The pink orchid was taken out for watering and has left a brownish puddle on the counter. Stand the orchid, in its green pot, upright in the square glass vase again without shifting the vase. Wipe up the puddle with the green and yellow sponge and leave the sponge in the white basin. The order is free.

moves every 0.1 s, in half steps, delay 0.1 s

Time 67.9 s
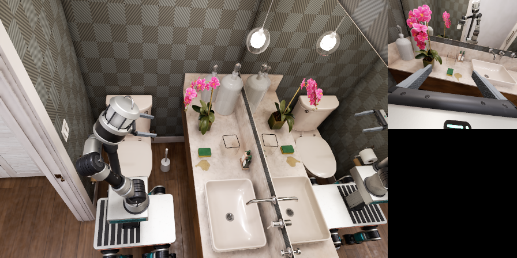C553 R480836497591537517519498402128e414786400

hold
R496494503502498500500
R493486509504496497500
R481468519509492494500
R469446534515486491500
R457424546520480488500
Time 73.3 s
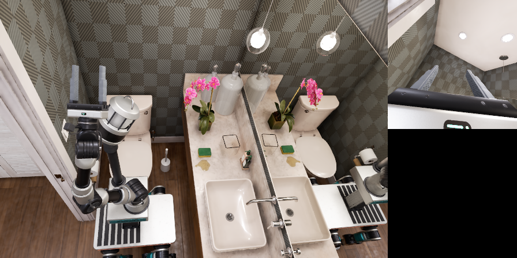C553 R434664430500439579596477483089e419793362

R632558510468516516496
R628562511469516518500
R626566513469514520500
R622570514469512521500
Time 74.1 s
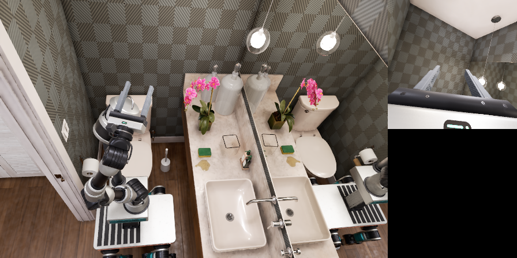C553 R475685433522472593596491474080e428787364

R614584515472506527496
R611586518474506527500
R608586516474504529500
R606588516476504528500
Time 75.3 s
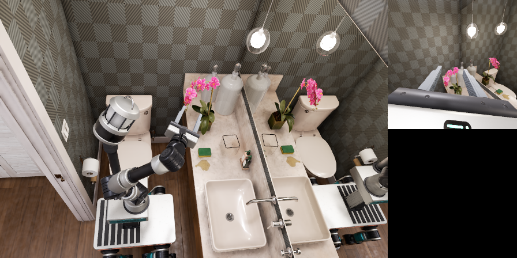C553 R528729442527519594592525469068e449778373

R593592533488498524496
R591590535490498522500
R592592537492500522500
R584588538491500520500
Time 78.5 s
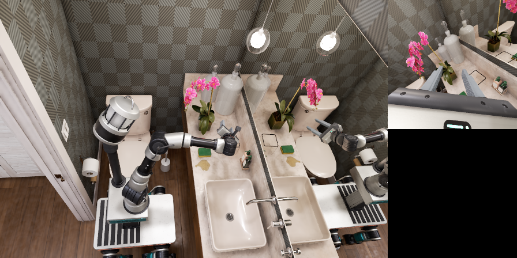C553 R588820498513550585580545461061e490786439

R497592600487498486500e488528561
R489588603489496484500e482528560
R483584604490496479500e477526555
R475580606490494477500e468526552
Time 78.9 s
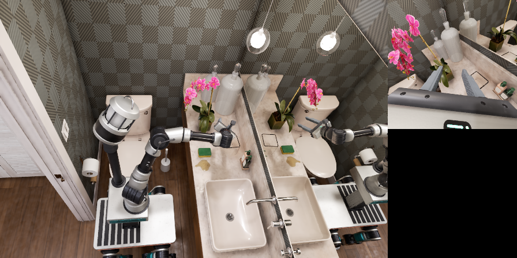C553 R587835515516555582585536460061e488791449

R470574609490494475500e464524551
R462566610489494473500e458524550
R456558611491494471500e451522547
R446548611493492469500e444520542
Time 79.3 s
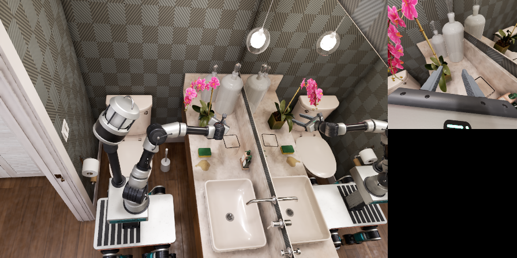C553 R583847533521557579590521462061e482795457

R441540607494492466500e442518538
R440532600495492468500e443518532
R444526589495494472500e448516529
R457520568496496478500e461514523
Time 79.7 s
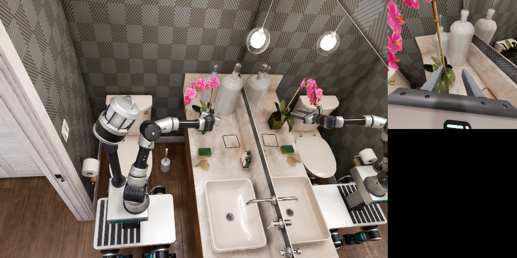C553 R573854551527556578594503466061e473798463

R472512547499496484500e474510515
R484506525
hold
R497500505
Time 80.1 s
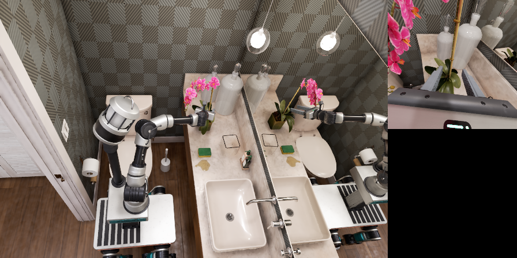C553 R569856559531554578594494467061e470799465

hold
hold
R503504508
R505510519
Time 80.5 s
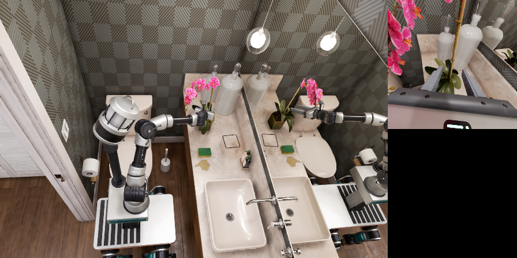C553 R569856559530554578594494467061e470800465

R510520537
R515528552500500500482
R519536562
R521540565500500500476
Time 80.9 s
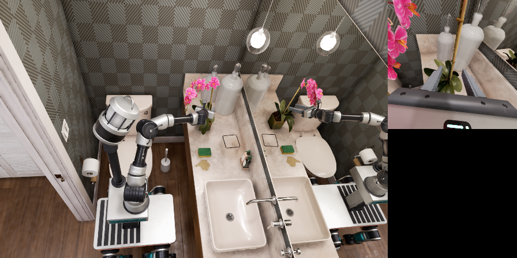C553 R570859565530554578594494468047e473805470

R522538559e529556538
R519534552
R514526536
R508516525
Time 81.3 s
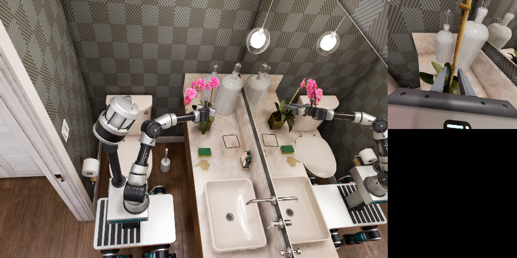C553 R574866575530555578594494468034e478813475

hold
R501502506
hold
R500502500500500500466
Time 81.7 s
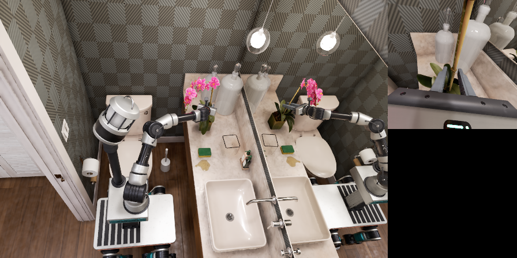C553 R575867577530554578594494468034e479815476

hold
hold
hold
hold
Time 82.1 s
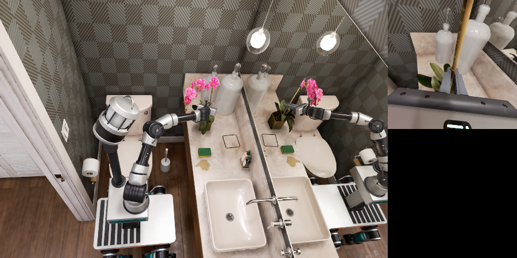C553 R575867577530554578594494468009e479815476

hold
R500490500
R500478498
R504452487
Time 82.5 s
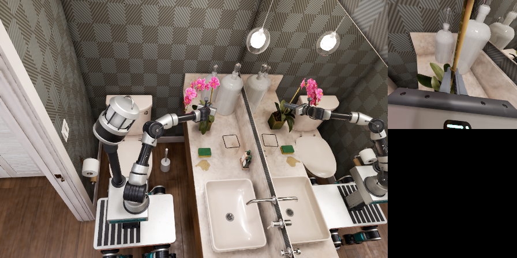C553 R575867577530555578594494468009e479815476

R509424472
R516402451e499458470
R522390437e498452464
R524386429e501450459
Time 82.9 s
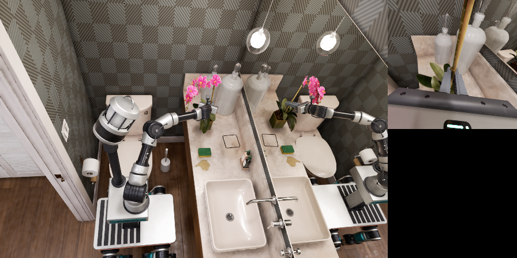C553 R576855572530555578594494468009e479809471

R526386425e505450457
R526390425e509454456
R522394429e509460460
R519414444
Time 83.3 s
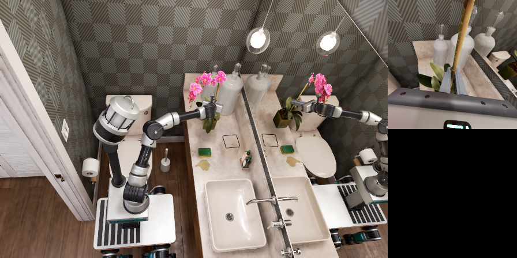C553 R580837560530555578594494468009e480801464

R513436459
R508466478
R504482489
hold
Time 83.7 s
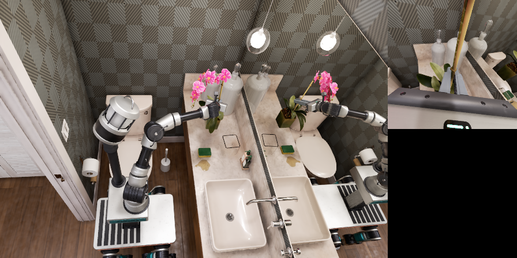C553 R583827553530555578594494468009e481798461

hold
hold
R507498493
R518498485500498500500
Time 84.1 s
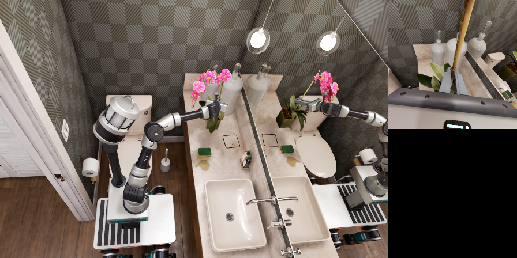C553 R583827553530554578594494468009e481798461

R537498469500496500500
R557500456500492500500
R577502440500490500500
R592502432500490500500
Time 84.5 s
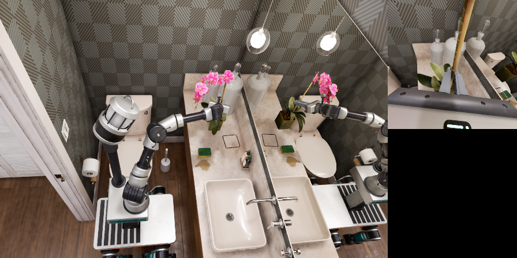C553 R589827548528555579595494470009e489800459

R597502425500488500500
R599500424502488500500e612544467
R595502425502490500500
R588504430502492500500
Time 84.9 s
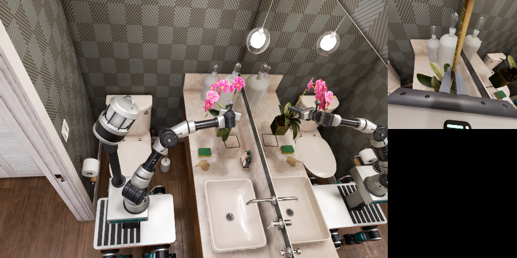C553 R605828536523555580597494477009e508806454

R575508441500494500500
R561508451500494500500
R543508466
R527504477
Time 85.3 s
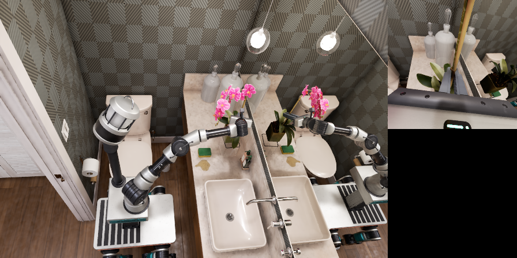C553 R617829526519555581598494481009e522813446

R514502487
hold
hold
hold
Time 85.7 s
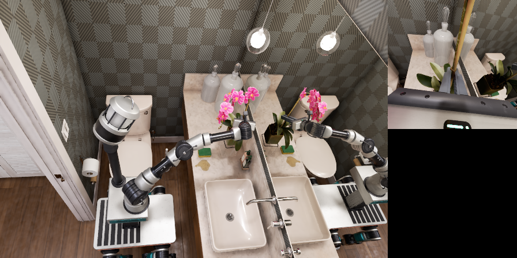C553 R620830524519555581598494481009e524815445

hold
R500502498
R500504498500500502500
R498508498
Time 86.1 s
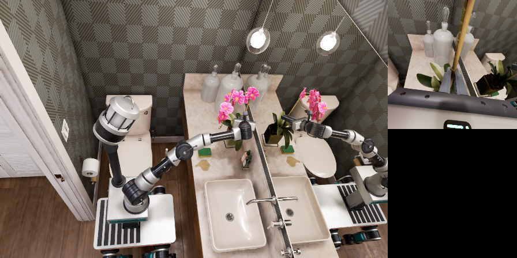C553 R620830524519555581598494481009e524815445

R498516498
R498524498
R498534498
R500542498
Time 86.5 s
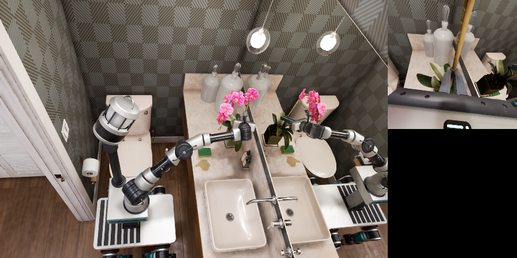C553 R619833524519555581598494481009e522814446

R500556498
R498570500e484506525
R498582498e484510527
R498588498
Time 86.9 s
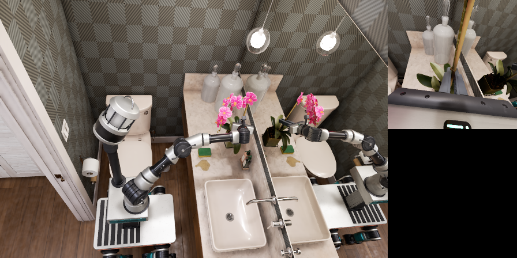C553 R620843524519554582598494481009e520814450

R500586498
R498580498498500502500
R500568498
R498552498
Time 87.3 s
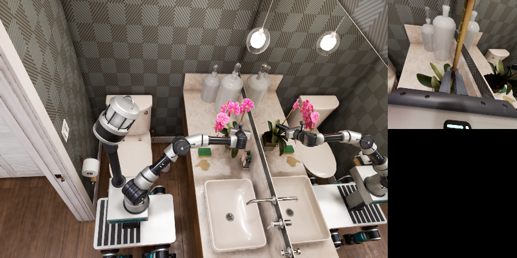C553 R620857524519555581598494481009e519816453

R498534500
R498520498
hold
hold
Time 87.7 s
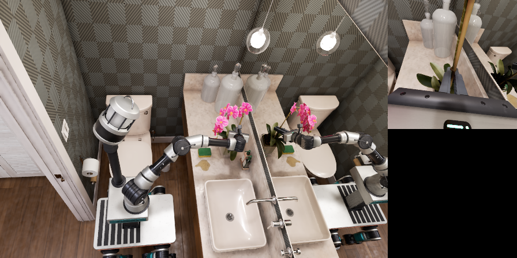C553 R619863524519555581598494481009e519817454

R500502500
hold
hold
R500504500500500500531
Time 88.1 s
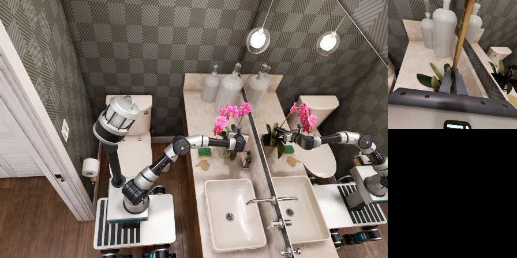C553 R619863524519555581598494481009e519817454

hold
hold
hold
R500500500
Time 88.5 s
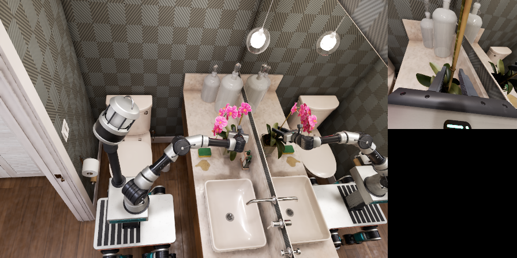C553 R619864524519555581598494481040e519817454

hold
R499496494500500500503
R497488482
R492474463500500500512e487478494
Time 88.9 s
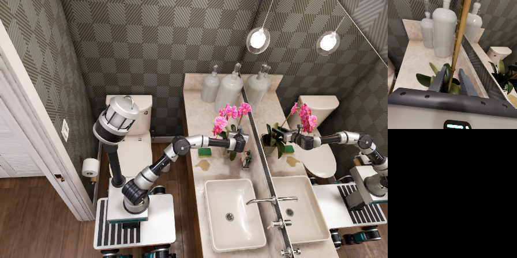C553 R619864524519555581598494481043e519817454

R486458440e481464485
R482446420500500500512e476452478
R481438410e477446470
R482444416500500502503e479452471
